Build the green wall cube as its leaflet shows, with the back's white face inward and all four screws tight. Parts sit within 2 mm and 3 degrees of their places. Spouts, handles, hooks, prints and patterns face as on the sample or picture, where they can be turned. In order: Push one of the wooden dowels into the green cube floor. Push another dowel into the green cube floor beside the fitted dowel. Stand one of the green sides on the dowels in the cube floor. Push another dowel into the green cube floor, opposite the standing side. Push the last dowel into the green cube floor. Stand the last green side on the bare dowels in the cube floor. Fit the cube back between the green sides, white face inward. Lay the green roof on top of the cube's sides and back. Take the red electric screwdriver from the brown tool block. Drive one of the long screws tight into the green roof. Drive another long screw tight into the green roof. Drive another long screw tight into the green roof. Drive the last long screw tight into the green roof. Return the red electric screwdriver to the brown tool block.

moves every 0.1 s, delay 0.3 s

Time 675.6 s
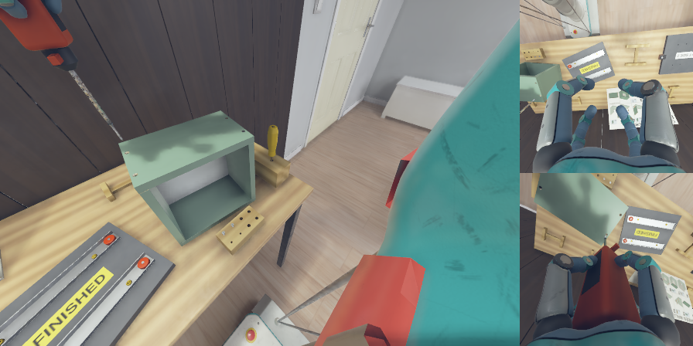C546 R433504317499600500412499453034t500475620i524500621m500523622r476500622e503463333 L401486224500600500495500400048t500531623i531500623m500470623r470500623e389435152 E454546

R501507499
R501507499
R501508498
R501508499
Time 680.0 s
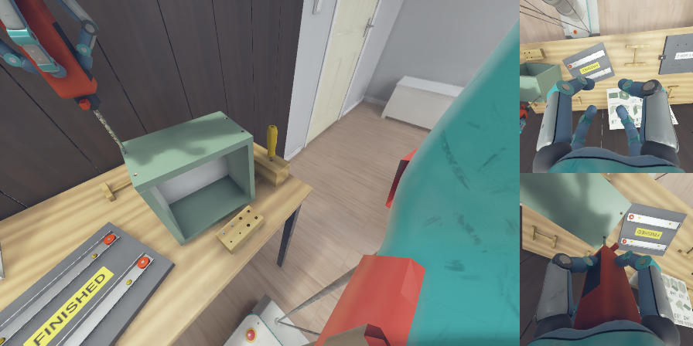C546 R432517316495600499412495452034t500476620i524500620m500523622r476500621e504471335 L401486224500600500495500400048t500531623i531500623m500470623r470500623e388435153 E454546

R501518502
hold
R501518502
hold
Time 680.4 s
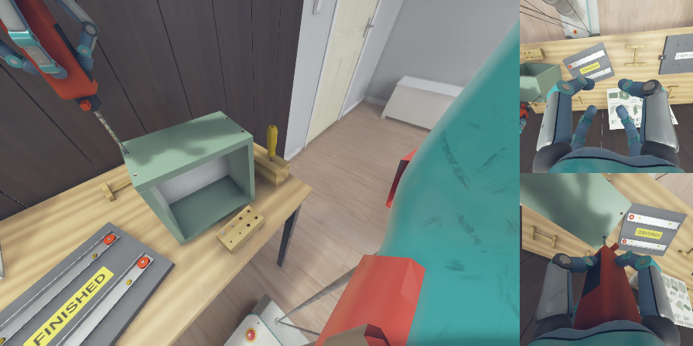C546 R432517316495600499412495452034t500476620i524500620m500523622r476500621e504471335 L401486224500600500495500400048t500531623i531500623m500470623r470500623e388435153 E454546

R501518502
hold
R502518502
R502518502
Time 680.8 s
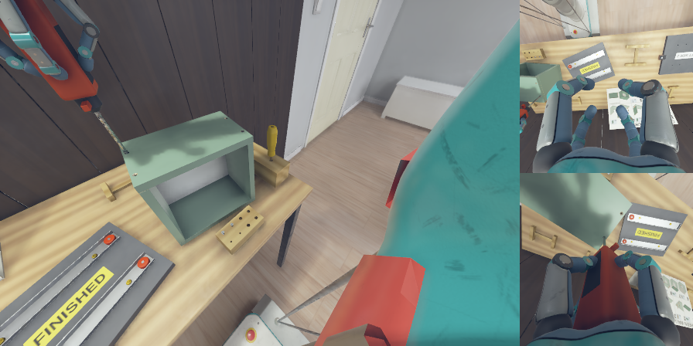C546 R432518316495600499413495452034t500476620i524500620m500523622r476500621e504472335 L401486224500600500495500400048t500531623i531500623m500470623r470500623e388435153 E454546

R501518502
R501518502
R501518502
hold
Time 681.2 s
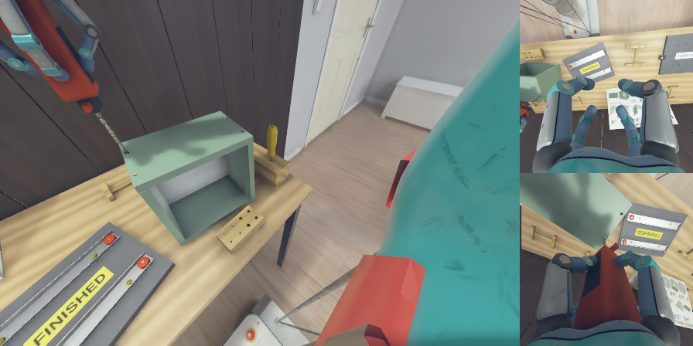C546 R432518316495600499413495452034t500476620i524500620m500523622r476500621e504472335 L401486224500600500495500400048t500531623i531500623m500470623r470500623e388435153 E454546

R501518502
R501518502
R502518502
R502518502
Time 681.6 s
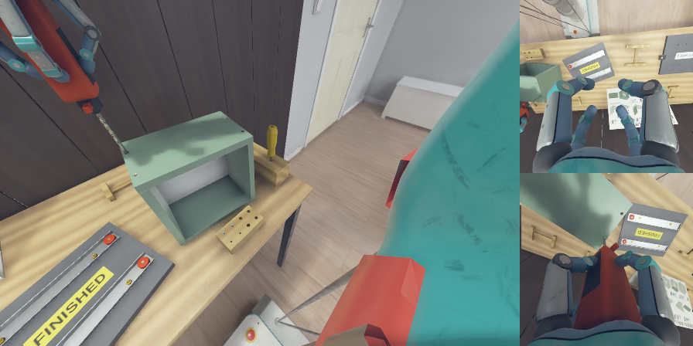C546 R432518316495600499413495452034t500476620i524500620m500523622r476500621e504472335 L401486224500600500495500400048t500531623i531500623m500470623r470500623e388435153 E454546

R501518502
R501518502
hold
hold
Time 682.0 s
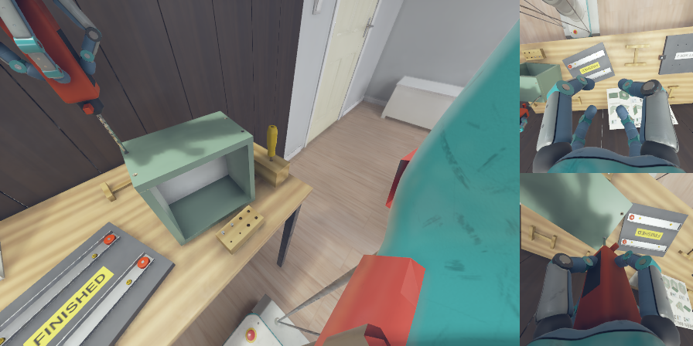C546 R432519316495600499413495451034t500476620i524500620m500523622r476500621e504472335 L401486224500600500495500400048t500531623i531500623m500470623r470500623e388435153 E454546

hold
R502518502
hold
hold
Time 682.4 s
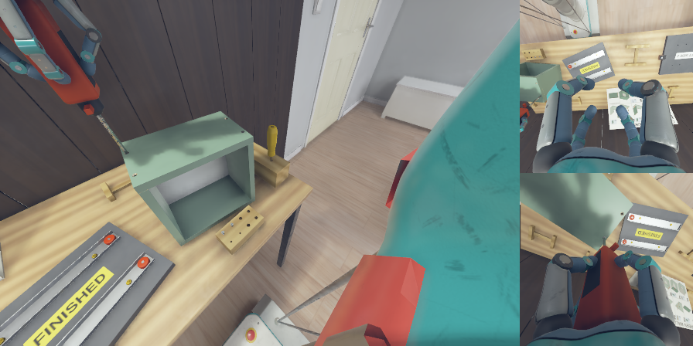C546 R432519316495600499413495451034t500476620i524500620m500523622r476500621e504472335 L401486224500600500495500400048t500531623i531500623m500470623r470500623e388435153 E454546

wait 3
R502512502
R502506502
R501499502499500499500
R501492501
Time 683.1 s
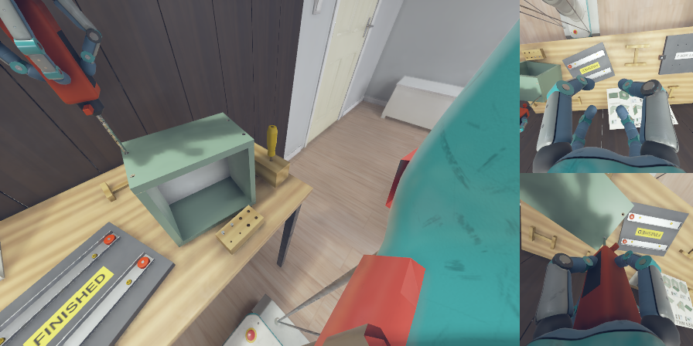C546 R432519316495600499412495452034t500476620i524500620m500523622r476500621e504472335 L401486224500600500495500400048t500531623i531500623m500470623r470500623e388435153 E454546

R502482497500501500500
R504474489500502501500
R508480472500506500500
R512491456501509500500
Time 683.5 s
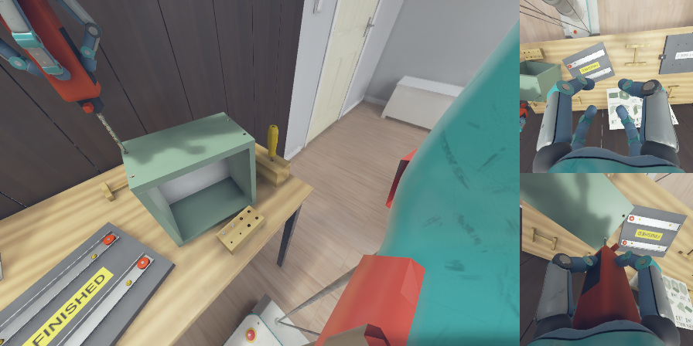C546 R433517316497600498412496452034t500475620i524500621m500523622r476500622e505472334 L401486224500600500495500400048t500531623i531500623m500470623r470500623e389435152 E454546

R516502450501512500500
R520511454500513500500
R524522462500514499500e499514498
R527530470500514499500e504518501
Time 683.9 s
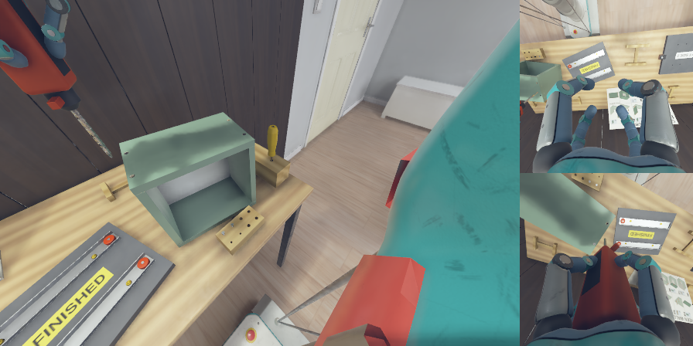C546 R436511303496600500408496461034t500475620i524500621m500523622r476500622e504469334 L401486224500600500495500400048t500531623i531500623m500470623r470500623e389435152 E454546

R530536480500514499500e510524504
R531539489500513500500e516527507
R531541497500512500500e521528509
R531541503500512499500e523526509
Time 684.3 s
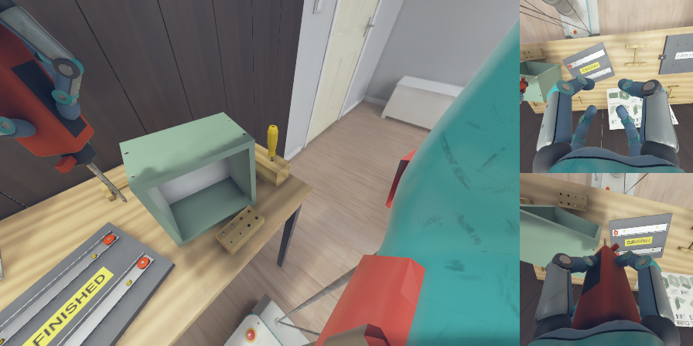C546 R445521289497600501402497478034t500475620i524500621m500523622r476500622e504475333 L401486224500600500495500400048t500531623i531500623m500470623r470500623e388435152 E454546

R531539509500511499500
R531538513500510499500
R530535516500509500500
R528531517501509500500
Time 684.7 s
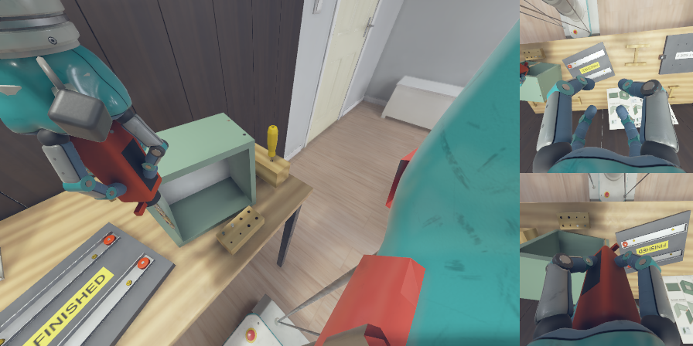C546 R460541288498600501400498499034t500475620i524500621m500523622r476500622e512487337 L401486224500600500495500400048t500531623i531500623m500470623r470500623e388435152 E454546

R526527517501508500500
R523523516500507499500
R514513510
hold
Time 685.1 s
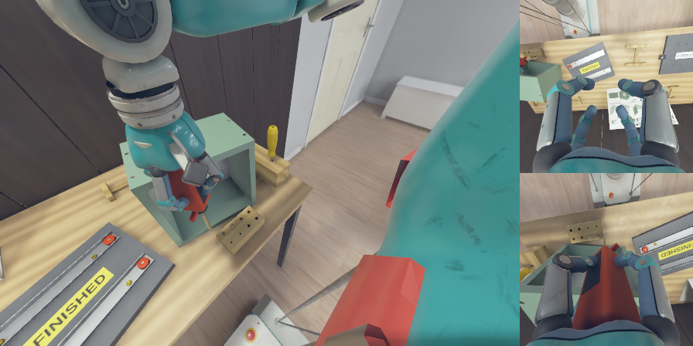C546 R472557295499600502401498513034t500475620i524500621m500523622r476500622e525496341 L401486224500600500495500400048t500531623i531500623m500470623r470500623e388435152 E454546

hold
hold
hold
R499506499502500503500
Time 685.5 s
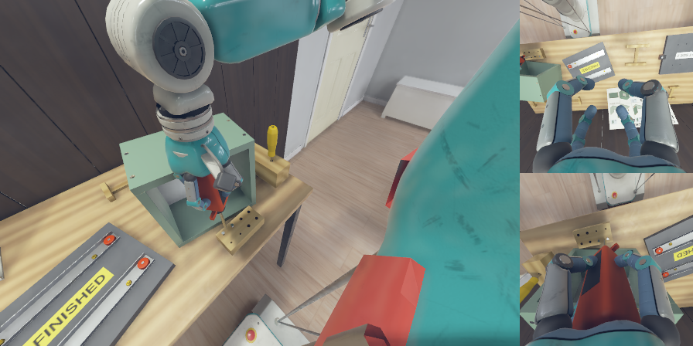C546 R476562299499600502402499517034t500475620i524500621m500523622r476500622e533498343 L401486224500600500495500400048t500531623i531500623m500470623r470500623e388435152 E454546

R498514498503500506500
R499513497
R500507498501500502500
R500505499
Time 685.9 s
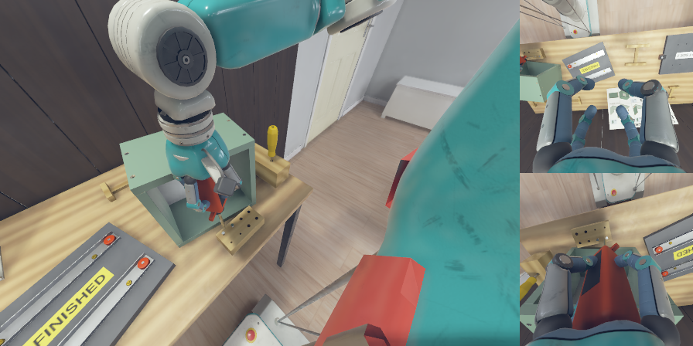C546 R476563299498600503402497517034t500475620i524500621m500523622r476500622e533499342 L401486224500600500495500400048t500531623i531500623m500470623r470500623e388435152 E454546

R501505500
R501505500
R502507500
R501506500
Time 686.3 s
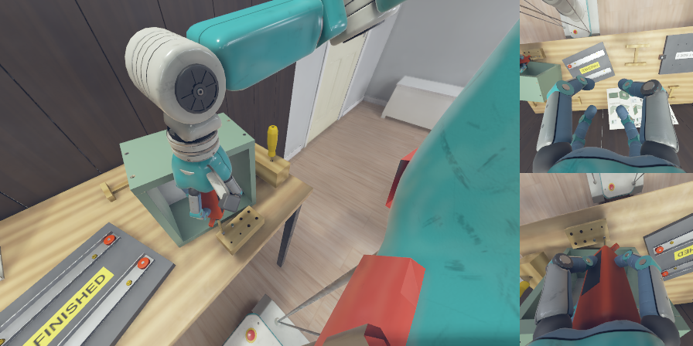C546 R475568298494600505402493517034t500475620i524500621m500523622r476500622e534502341 L401486224500600500495500400048t500531623i531500623m500470623r470500623e388435152 E454546

R501505500
R502500500
R502495501
R501489501
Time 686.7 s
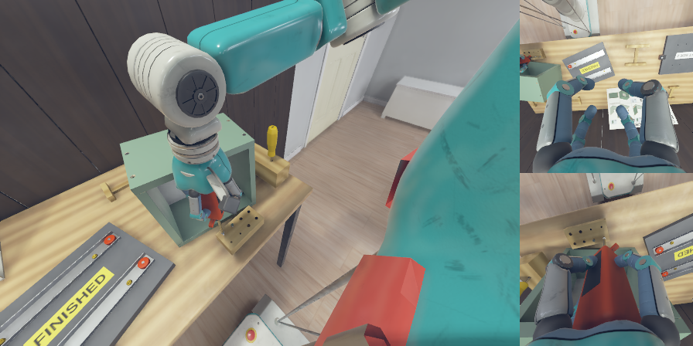C546 R475569299493600505402492517034t500475620i524500621m500523622r476500622e534503341 L401486224500600500495500400048t500531623i531500623m500470623r470500623e388435153 E454546

R500484499
R500482498
R500481499
R501478500
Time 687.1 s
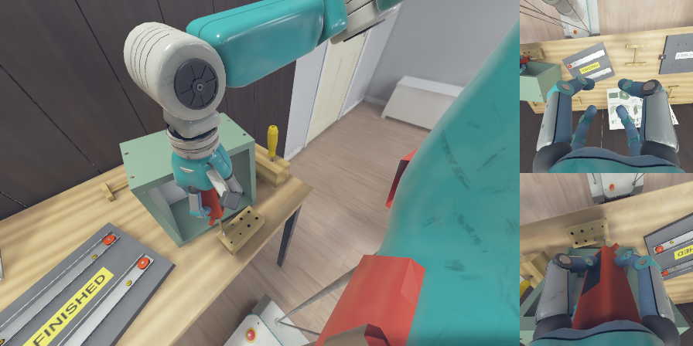C546 R476567299494600505402493517034t500475620i524500621m500523622r476500622e534502341 L401486224500600500495500400048t500531623i531500623m500470623r470500623e388435152 E454546

R501476500e497486505
R501483500
hold
hold
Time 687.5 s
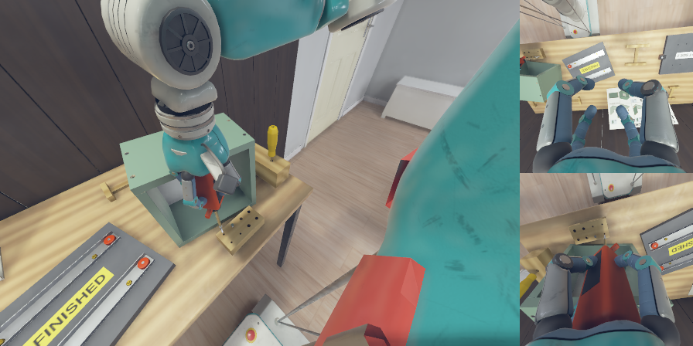C546 R476559298494600505402493517034t500475620i524500621m500523622r476500622e534498343 L401486224500600500495500400048t500531623i531500623m500470623r470500623e388435152 E454546

R500498499
R501495499
R505478501500498500500
R510459503500496500500
R513450504500495499500
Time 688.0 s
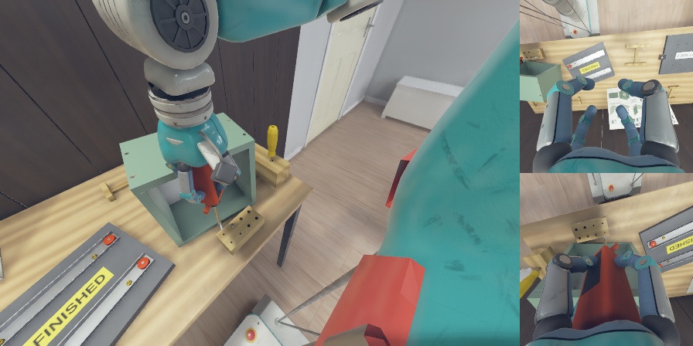C546 R476556298494600505402493517034t500475620i524500621m500523622r476500622e533496344 L401486224500600500495500400048t500531623i531500623m500470623r470500623e388435152 E454546

R513450505500494499500
R511450507500494499500
R509450511500494499500
R506451515500493499500
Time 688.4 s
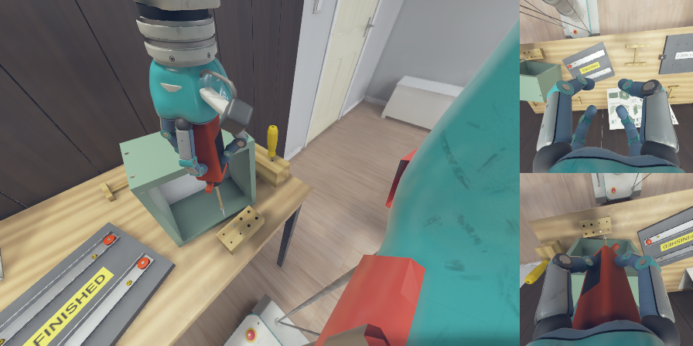C546 R479543300494600505401493513034t500475620i524500621m500523622r476500622e535488347 L401486224500600500495500400048t500531623i531500623m500470623r470500623e388435152 E454546

R504452518500492499500
R502455522499492499500
R499457527499491499500
R496462533500490499500
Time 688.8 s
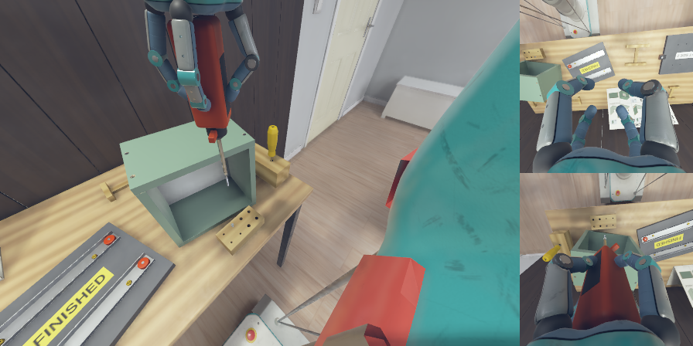C546 R483520305495600504400495501034t500475620i524500621m500523622r476500622e540474350 L401486224500600500495500400048t500531623i531500623m500470623r470500623e388435152 E454546

R494467537500490498500
R491474541500489498500
R490481544500488499500
R490491546500486499500
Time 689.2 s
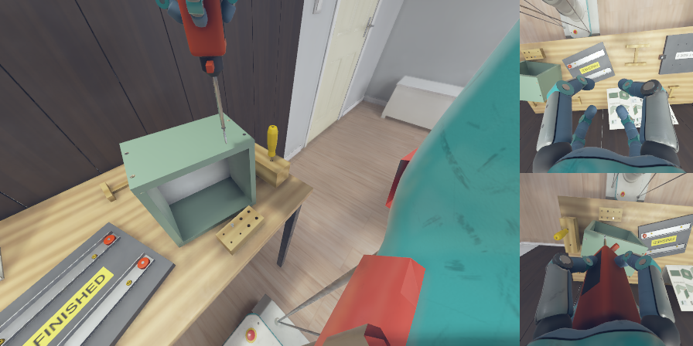C546 R482503318496600502401496487034t500475620i524500621m500523622r476500622e546463352 L401486224500600500495500400048t500531623i531500623m500470623r470500623e388435152 E454546

R492501545500485498500
R499513539500484498500
R505518530500484498500
R506513516500490499500
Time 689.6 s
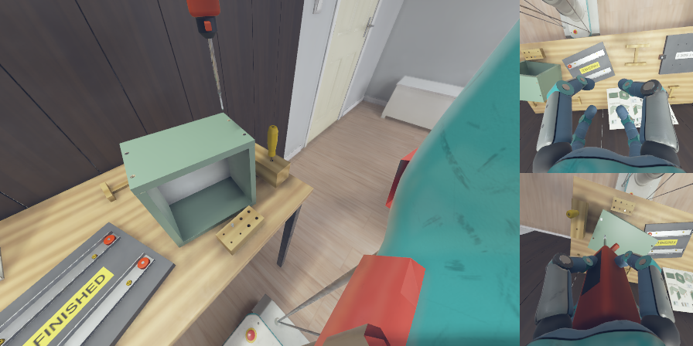C546 R478497337498600501405498469034t500475620i524500621m500523622r476500622e548460351 L401486224500600500495500400048t500531623i531500623m500470623r470500623e388435152 E454546

R503503504
R500498499
hold
R500498499
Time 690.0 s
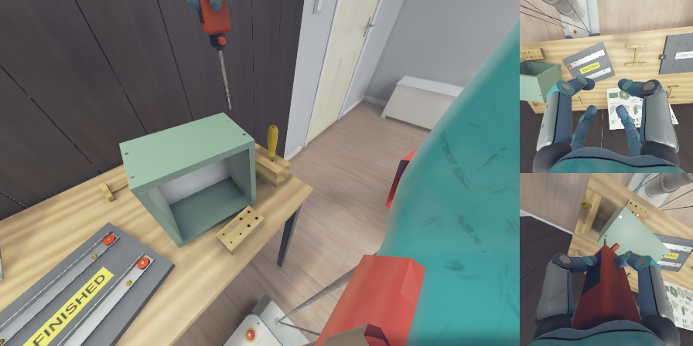C546 R478503348500600500412500453034t500475620i524500621m500523622r476500622e549464352 L401486224500600500495500400048t500531623i531500623m500470623r470500623e388435152 E454546

R501504499500500502500
R501510499500500504500
R501511499499500503500
R501509500499500502500e505502500
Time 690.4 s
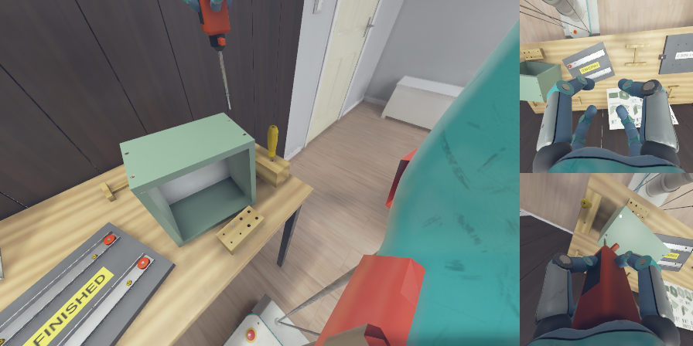C546 R478504348500600500412500453034t500475620i524500621m500523622r476500622e550464352 L401486224500600500495500400048t500531623i531500623m500470623r470500623e388435152 E454546

R501507500
R501506499
R501507498
R501507499
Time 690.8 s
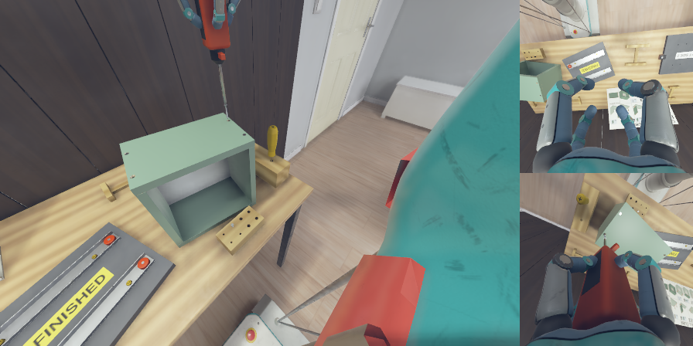C546 R478509349495600499412496453034t500475620i524500621m500523622r476500622e552466352 L401486224500600500495500400048t500531623i531500623m500470623r470500623e388435152 E454546

R501507499
R501506499
R501503499
hold
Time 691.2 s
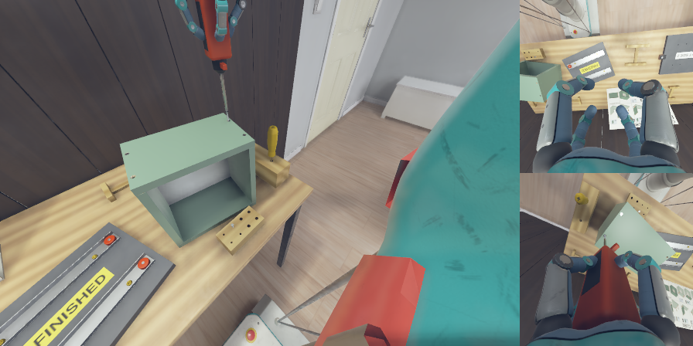C546 R478513348495600499412496453034t500475620i524500621m500523622r476500622e553468352 L401486224500600500495500400048t500531623i531500623m500470623r470500623e388435152 E454546

hold
hold
R500502499
R500508499
R500514499
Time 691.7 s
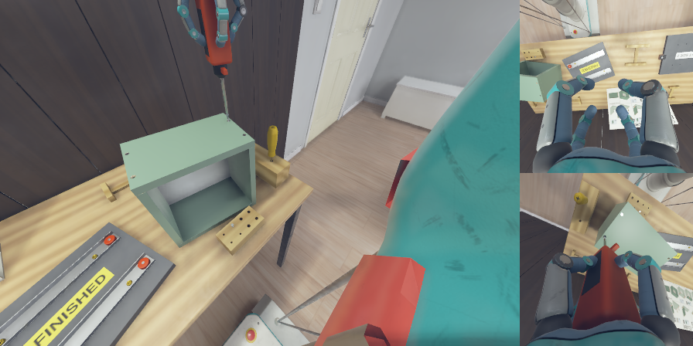C546 R478515348495600499412495453034t500475620i524500621m500523622r476500622e553469352 L401486224500600500495500400048t500531623i531500623m500470623r470500623e388435152 E454546

R501519500
R501520501
R502519501
hold
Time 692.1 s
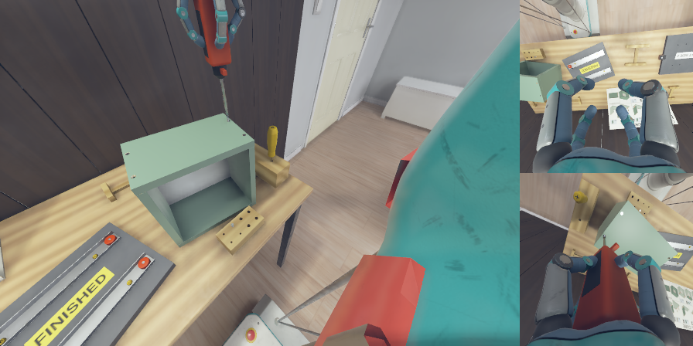C546 R477515349495600500412495453034t500475620i524500621m500523622r476500622e552470353 L401486224500600500495500400048t500531623i531500623m500470623r470500623e388435153 E454546

hold
R502518501
hold
hold
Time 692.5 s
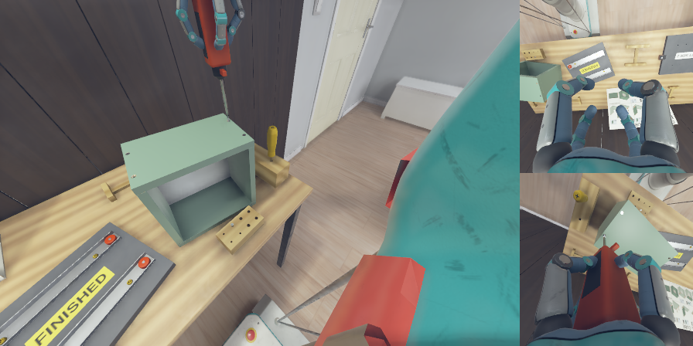C546 R477516349494600500412495452034t500476620i523500620m500523622r476500621e552470353 L401486224500600500495500400048t500531623i531500623m500470623r470500623e388435153 E454546

R502518501
hold
hold
R502518501
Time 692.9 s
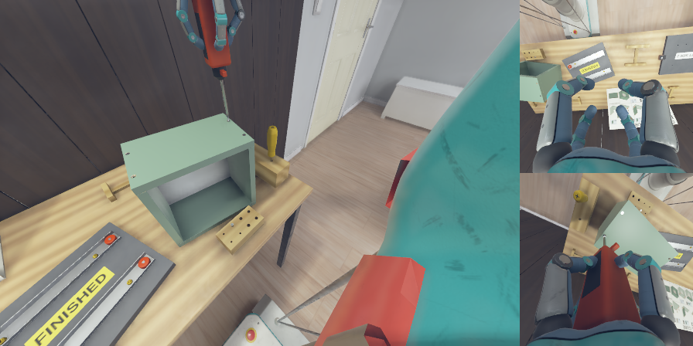C546 R477516349495600500412495452034t500476620i524500620m500523622r476500621e552470353 L401486224500600500495500400048t500531623i531500623m500470623r470500623e388435153 E454546

hold
R502518500
hold
R502518501
